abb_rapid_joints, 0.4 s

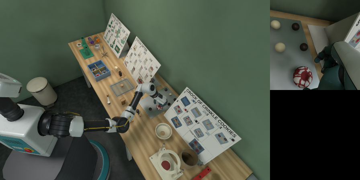R joints 30 47 67 7 -89 74, 429 -686 59, 0 1 -100, -5 -100 -1, 40, tips 15 9 124, 15 84 125, 6 44 74, -10 40 66, -21 39 59. Torso joints 295. Base. Camera -223 -578 1072, 60 8 -80, 14 -99 0
MoveAbsJ [29.8,47.5,67.4,6.7,-89.2,73.5], vmax, fine, tool0;
g_MoveTo 39.6;
Set_thumb [14.9,9.5,124.2];
Set_index [14.7,84.4,125.4];
Set_middle [6.1,43.6,74.2];
Set_ring [-10.1,39.9,66.1];
Set_little [-21.3,39.4,59.2];
Set_torso [295.4];
Set_base [0.0,0.0,0.0];

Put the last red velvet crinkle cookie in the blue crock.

MoveAbsJ [29.5,46.4,65.7,5.1,-87.0,74.0], vmax, fine, tool0;
g_MoveTo 40.0;
Set_thumb [14.9,8.9,124.2];
Set_index [14.8,84.6,125.4];
Set_middle [6.2,43.1,73.8];
Set_ring [-10.2,40.1,65.6];
Set_little [-21.0,39.4,59.2];
Set_base [0.0,-0.1,0.0];
